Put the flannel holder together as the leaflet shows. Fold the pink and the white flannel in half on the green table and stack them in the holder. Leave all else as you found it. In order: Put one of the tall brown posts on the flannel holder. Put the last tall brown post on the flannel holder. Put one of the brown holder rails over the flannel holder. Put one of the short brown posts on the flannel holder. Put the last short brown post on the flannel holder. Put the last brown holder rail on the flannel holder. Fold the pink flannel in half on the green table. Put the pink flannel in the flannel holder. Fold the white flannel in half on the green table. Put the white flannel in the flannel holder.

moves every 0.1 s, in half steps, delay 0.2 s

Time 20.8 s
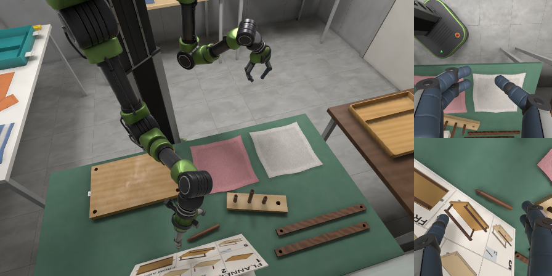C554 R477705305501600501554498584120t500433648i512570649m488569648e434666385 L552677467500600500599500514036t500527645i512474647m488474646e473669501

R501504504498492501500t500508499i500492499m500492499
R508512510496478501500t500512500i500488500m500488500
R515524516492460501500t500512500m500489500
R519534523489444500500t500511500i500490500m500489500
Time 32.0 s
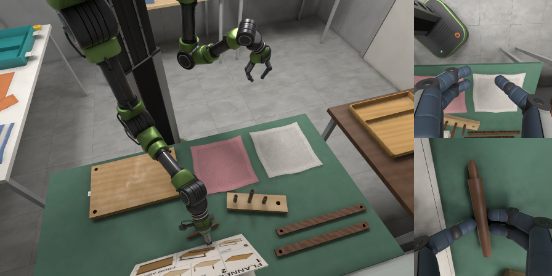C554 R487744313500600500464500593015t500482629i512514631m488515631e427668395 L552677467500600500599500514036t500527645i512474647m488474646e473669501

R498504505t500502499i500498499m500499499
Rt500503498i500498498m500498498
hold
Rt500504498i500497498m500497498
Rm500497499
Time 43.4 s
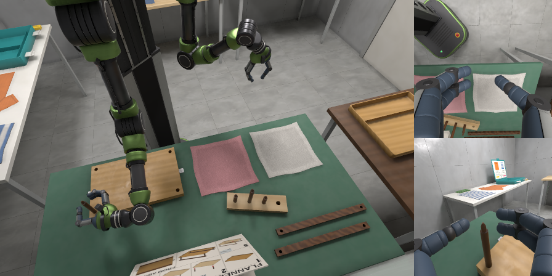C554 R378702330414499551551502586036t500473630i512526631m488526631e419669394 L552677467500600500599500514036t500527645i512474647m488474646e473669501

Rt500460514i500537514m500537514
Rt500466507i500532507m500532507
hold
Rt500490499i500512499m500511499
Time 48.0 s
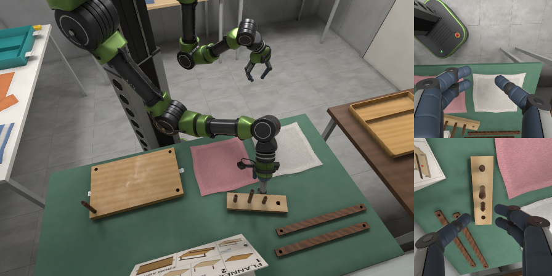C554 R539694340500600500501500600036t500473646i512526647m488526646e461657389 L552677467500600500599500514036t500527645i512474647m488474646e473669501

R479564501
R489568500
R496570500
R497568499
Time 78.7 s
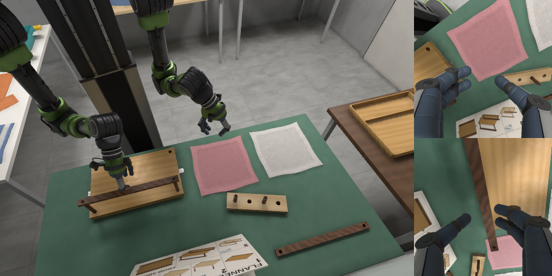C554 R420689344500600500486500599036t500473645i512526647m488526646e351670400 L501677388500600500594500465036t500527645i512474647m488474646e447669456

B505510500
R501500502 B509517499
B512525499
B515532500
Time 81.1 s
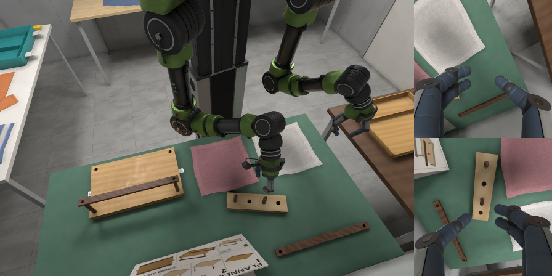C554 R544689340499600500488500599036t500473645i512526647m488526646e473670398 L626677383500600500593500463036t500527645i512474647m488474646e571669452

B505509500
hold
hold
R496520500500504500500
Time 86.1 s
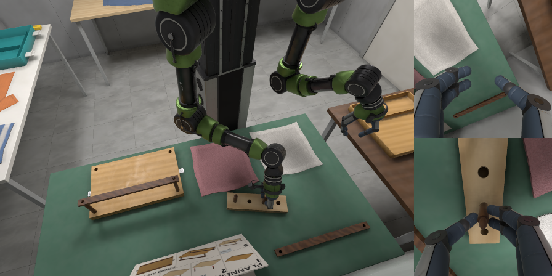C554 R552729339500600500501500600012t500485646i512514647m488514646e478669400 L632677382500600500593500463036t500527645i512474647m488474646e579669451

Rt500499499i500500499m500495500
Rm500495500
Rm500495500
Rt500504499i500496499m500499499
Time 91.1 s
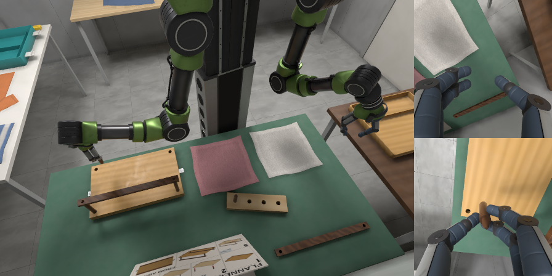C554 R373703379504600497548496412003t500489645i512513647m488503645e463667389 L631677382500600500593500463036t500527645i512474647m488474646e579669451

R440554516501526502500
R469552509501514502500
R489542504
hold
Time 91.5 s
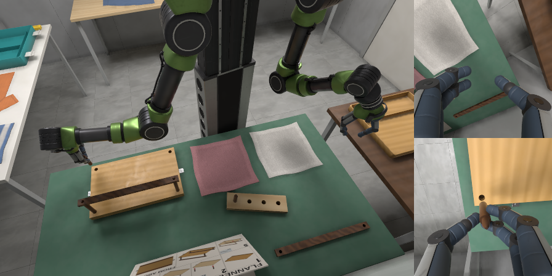C554 R358712383503600497527497404003t500489645i512513647m488503645e445661387 L631677382500600500593500463036t500527645i512474647m488474646e579669451

hold
hold
R501500502
hold
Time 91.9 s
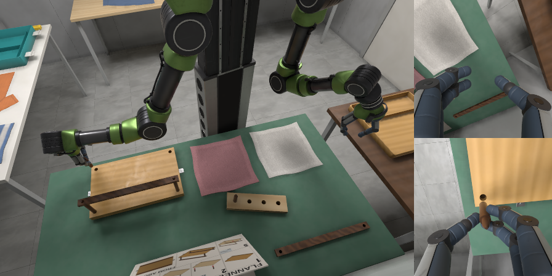C554 R357717383503600498525497403003t500489645i512513647m488503645e444660387 L631677382500600500593500463036t500527645i512474647m488474646e579669451

R503506503497500499500
R508520503
R510528505497500497500
R510530503
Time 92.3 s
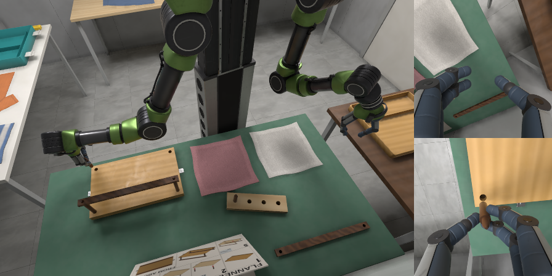C554 R357718383503600497525496403003t500489645i512513647m488503645e444660387 L631677382500600500593500463036t500527645i512474647m488474646e579669451

R507526502
R503522501
R503522501
R501522502
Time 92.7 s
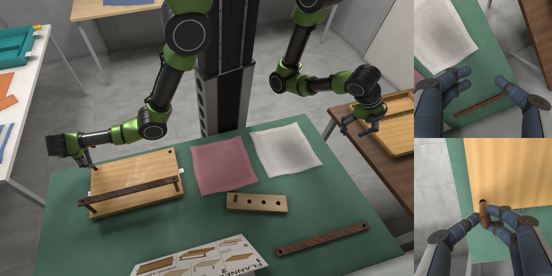C554 R358723383504600496525495403003t500489645i512513647m488503645e444660387 L631677382500600500593500463036t500527645i512474647m488474646e579669451

R503526501
R501528502
R501524502
R501514502
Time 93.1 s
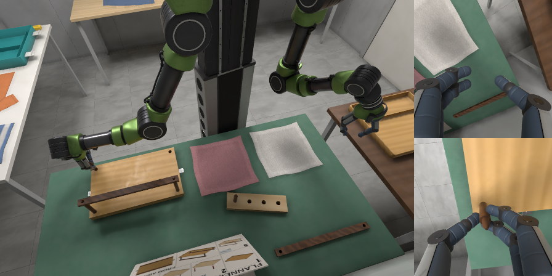C554 R358727383504600496525495403003t500489645i512513647m488503645e444660387 L631677382500600500593500463036t500527645i512474647m488474646e579669451

hold
hold
hold
hold
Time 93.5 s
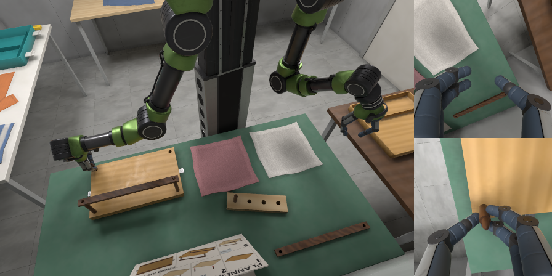C554 R358730383504600496525495403002t500489645i512513647m488503645e443660387 L632677382500600500593500463036t500527645i512474647m488474646e579669451

Rt500503499i500494498
Rt500499500i500499500
Rt500498500i500501500m500502500
Rt500497500i500503500m500503500
Rt500497500i500504500m500505500
Rt500492500i500508500m500514501
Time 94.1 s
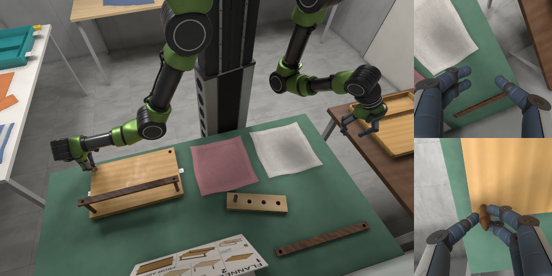C554 R358730383504600496525495403005t500487645i512515647m488504645e443660387 L631677382500600500593500463036t500527645i512474647m488474646e579669451

Rt500487500i500513499m500519501
Rt500489500i500509499m500517501
Ri500505500m500511501
hold
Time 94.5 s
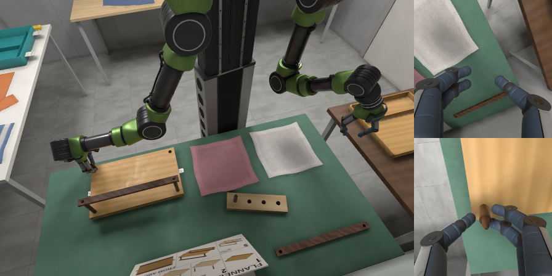C554 R358730383504600496525495403026t500477645i512524646m488518646e443660387 L631677382500600500593500463036t500527645i512474647m488474646e579669451

hold
Rm500502500
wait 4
R503498501
hold
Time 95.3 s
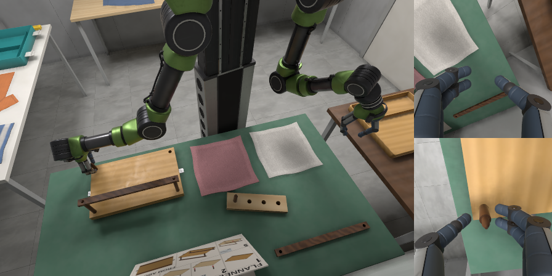C554 R358730383504600496525495403036t500473645i512527647m488526646e443660387 L631677382500600500593500463036t500527645i512474647m488474646e579669451

hold
R503474503
R505450502
R508430499
R518424496500498500500
R542426482500484500500
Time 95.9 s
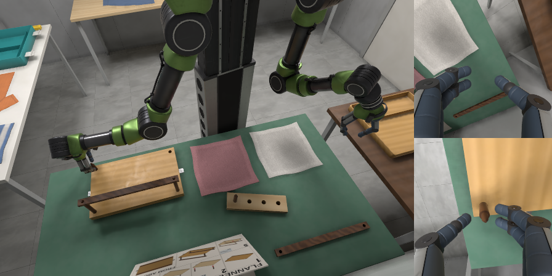C554 R359725383504600496525495403036t500473645i512527647m488526646e444660387 L631677382500600500593500463036t500527645i512474647m488474646e579669451

R572430469498468501500
R603436455498454501500
R623438447498446501500
R634440443500442500500
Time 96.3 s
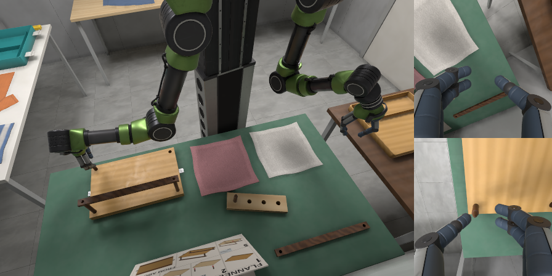C554 R367712379504600496536495407036t500473645i512527647m488526646e451663387 L631677382501600500593500463036t500527645i512474647m488474646e579669451

R638442441500442500500
R638442441500442500500
R638442441498440501500
R636442442498440501500
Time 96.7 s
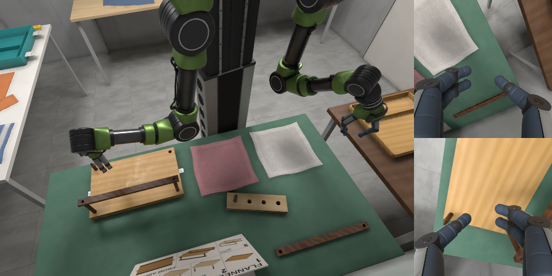C554 R389702369504600498565496425036t500473645i512527647m488526646e471669391 L632677382500600500593500463036t500527645i512474647m488474646e579669451

R636442442498440501500
R636442442498442501500
R638442441497442499500
R639448443497440499500
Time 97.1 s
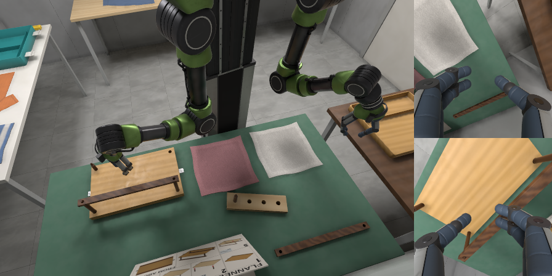C554 R413691358503600499588497452036t500473645i512527647m488526646e487670398 L632677382500600500593500463036t500527645i512474647m488474646e579669451

R642456446499438498500
R647470453500438500500
R652486460500436500500
R656508471497436499500
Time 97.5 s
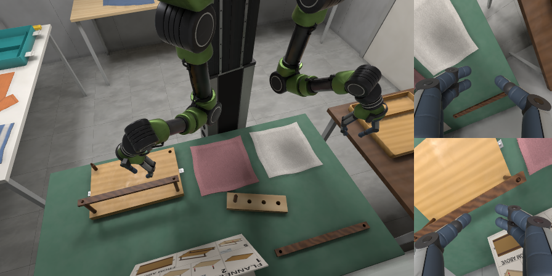C554 R437683348503600500599497487036t500473645i512527647m488526646e493669408 L632677382500600500593500463036t500527645i512474647m488474646e579669451

R645522482497440499500
R601520490497458499500
R550512496
hold
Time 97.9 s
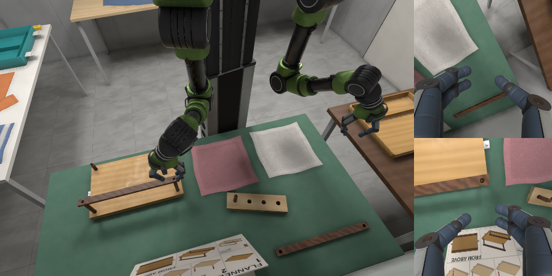C554 R463683343501600500597499523036t500473645i512527647m488526646e488666422 L632677382500600500593500463036t500527645i512474647m488474646e579669451

hold
hold
hold
R501500502
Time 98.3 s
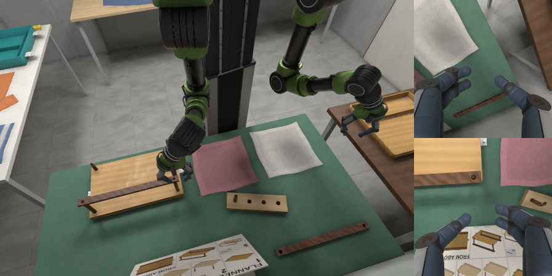C554 R467684342502600500596498528036t500473645i512527647m488526646e485665425 L632677382500600500593500463036t500527645i512474647m488474646e579669451

R502502499
R515508488500494500500
R531516475500486500500
R556526462501474502500
R578536458499464503500
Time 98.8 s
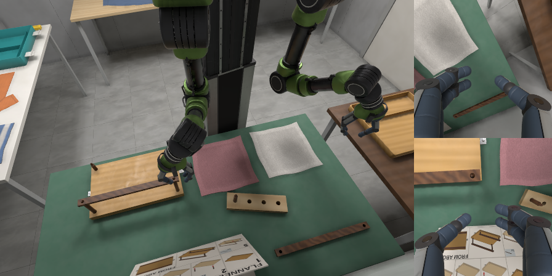C554 R468685341502600500595498530036t500473645i512527647m488526646e485665425 L632677382500600500593500463036t500527645i512474647m488474646e579669451

R596542466499458503500
R607546483500456500500
R612548503499456498500
R612548520499456498500
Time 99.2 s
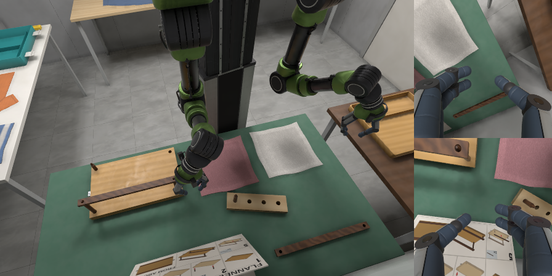C554 R482692334500600500587500550036t500473645i512527647m488526646e479666421 L632677382500600500593500463036t500527645i512474647m488474646e579669451

R612548530499458498500
R612546535499458498500
R607544534499460498500
R599542531499462498500
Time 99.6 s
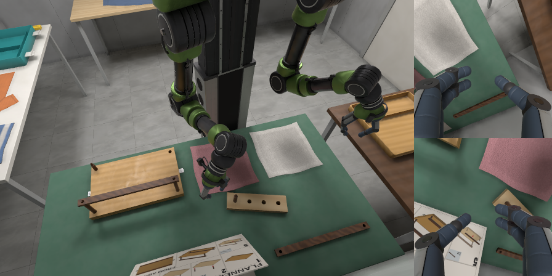C554 R502700337499600500571500571036t500473645i512527647m488526646e470666420 L632677382500600500593500463036t500527645i512474647m488474646e579669451

R582534525501470497500
R561524520501476497500
R535514513
R515506507
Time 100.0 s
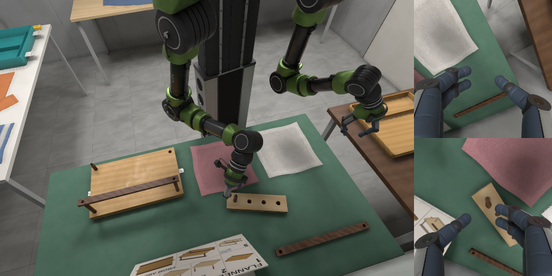C554 R518707341499600500554500584036t500473645i512527647m488526646e465666414 L632677382500600500593500463036t500527645i512474647m488474646e579669451

hold
hold
hold
hold
hold
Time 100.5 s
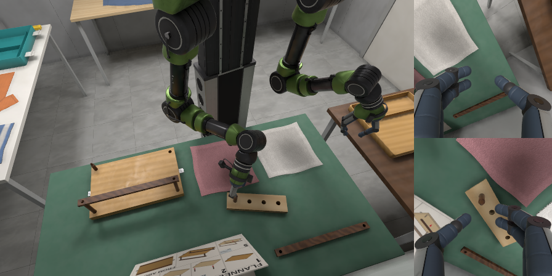C554 R521708342500600500551500586036t500473645i512527647m488526646e465666412 L632677382500600500593500463036t500527645i512474647m488474646e579669451

hold
R498500501
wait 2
R498520501
R497542499
R497560497
R499568496
R499568498
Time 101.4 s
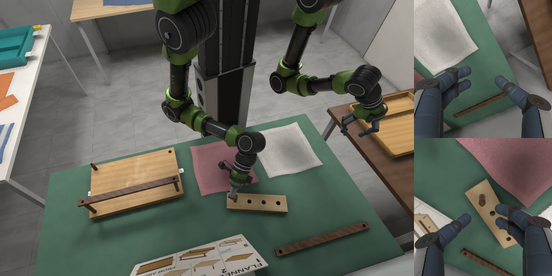C554 R521712342500600500551500586036t500473645i512527647m488526646e465666412 L632677382500600500593500463036t500527645i512474647m488474646e579669451

R502564499
R500554500
R500544500
R500526500
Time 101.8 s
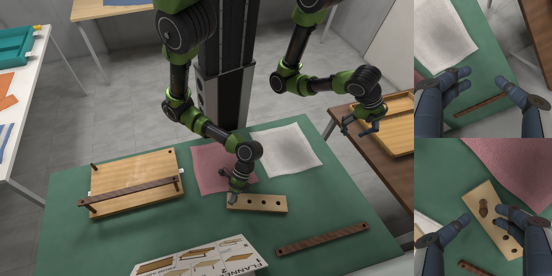C554 R521724341500600500551500586036t500473645i512527647m488526646e465666413 L632677382500600500593500463036t500527645i512474647m488474646e579669451

R501512502
hold
R499500503
hold
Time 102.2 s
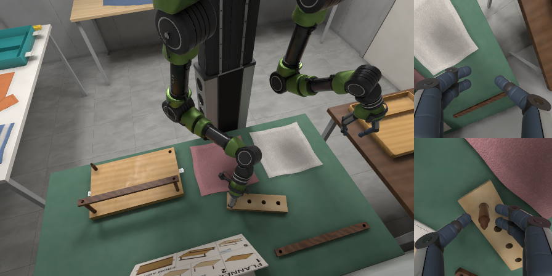C554 R521729341500600500551500586036t500473645i512527647m488526646e465666412 L632677382500600500593500463036t500527645i512474647m488474646e579669451

Rt500503500i500496500m500497500
Rt500504500i500495500m500496500
Rt500504500i500495500m500496500
Rt500504500i500495500m500496500
Rt500504500i500495500m500496500
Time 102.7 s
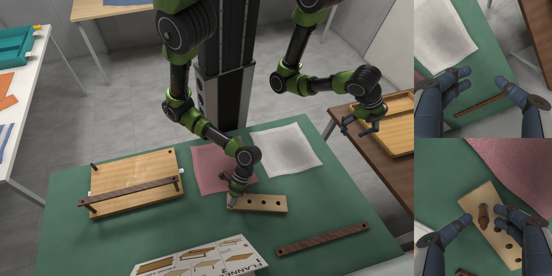C554 R521729341500600500551500586031t500476645i512523647m488524646e465666412 L632677382500600500593500463036t500527645i512474647m488474646e579669451

Rt500504500i500495500m500496500
Rt500504500i500495500m500496500
Rt500504500i500495500m500496500
Rt500504500i500495500m500496500
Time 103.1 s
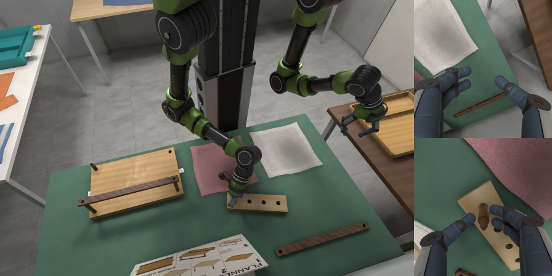C554 R521729341500600500551500586022t500480645i512518647m488520646e465666412 L632677382500600500593500463036t500527645i512474647m488474646e579669451

Rt500504500i500495500m500496500
Rt500504500i500495500m500496500
Rt500504501i500495500m500496501
Rt500499500i500499499m500496500
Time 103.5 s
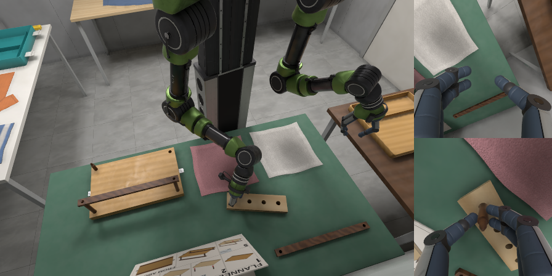C554 R521729341500600500551500586013t500484645i512513647m488515646e465666412 L632677382500600500593500463036t500527645i512474647m488474646e579669451

Ri500500499m500495500
Rm500494500
hold
Rm500495500
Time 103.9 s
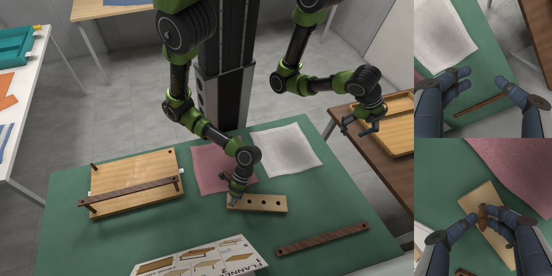C554 R521729341500600500551500586011t500484646i512513647m488511647e465666412 L632677382500600500593500463036t500527645i512474647m488474646e579669451

Rt500502499i500498499m500499499
Rt500506498i500495498m500497498
Rt500509497i500493498m500495497
Ri500493498
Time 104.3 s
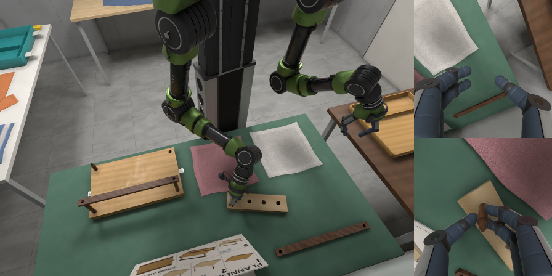C554 R521729341500600500551500586008t500484645i512512646m488506646e465666412 L632677382500600500593500463036t500527645i512474647m488474646e579669451

hold
Ri500491497m500498499
hold
hold
R498480501m500499500
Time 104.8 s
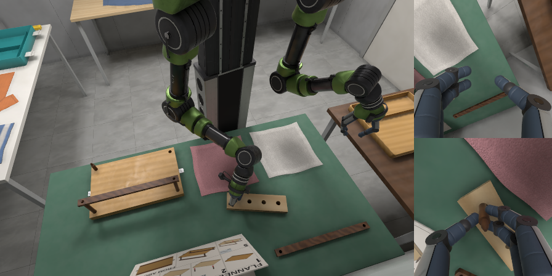C554 R521729341500600500551500586004t500487644i512512647m488504645e465666412 L632677382500600500593500463036t500527645i512474647m488474646e579669451

R498458501
R497438499
R492426495500498500500
R481414484500494500500
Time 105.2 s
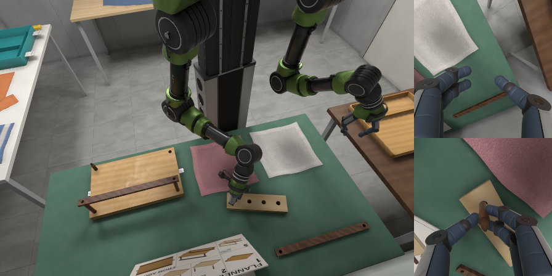C554 R521725341500600500551500586004t500487644i512512647m488504645e465666413 L632677382500600500593500463036t500527645i512474647m488474646e579669451

R467404474500488500500
R454394462500486500500
R442390454500484500500
R433386448498484501500
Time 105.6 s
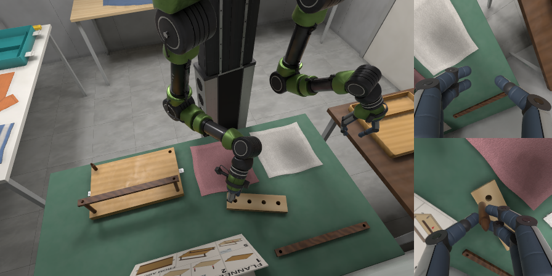C554 R518710338501600500547499588004t500487644i512512647m488504645e466666414 L632677382500600500593500463036t500527645i512474647m488474646e579669451

R431388447498486501500
R434396450498488501500
R440410454499490503500i500490496
R451430465499492503500
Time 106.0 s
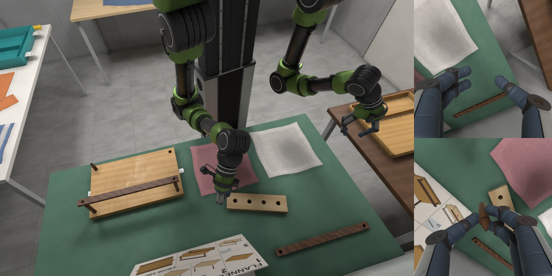C554 R506690329501600500539499592004t500487644i512512647m488504645e473667415 L632677382500600500593500463036t500527645i512474647m488474646e579669451

R465448475501492502500
R480470486
R490486495500498500500
hold
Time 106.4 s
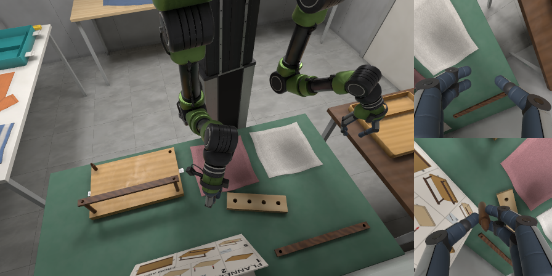C554 R498679323501600500534499594004t500487644i512512647m488504645e480669408 L632677382500600500593500463036t500527645i512474647m488474646e579669451

R499498503
hold
B500501499
B501503489
B501505475
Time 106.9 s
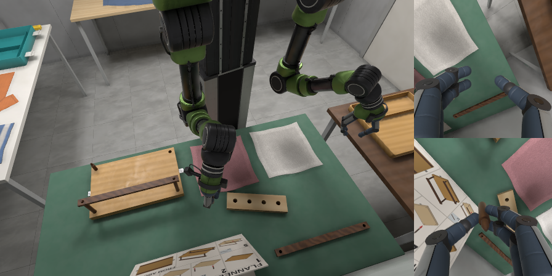C554 R498678322501600500533499594004t500487644i512512647m488504645e481669407 L632677382500600500593500463036t500527645i512474647m488474646e579669451

B501506466
B501505471
B500503485
hold
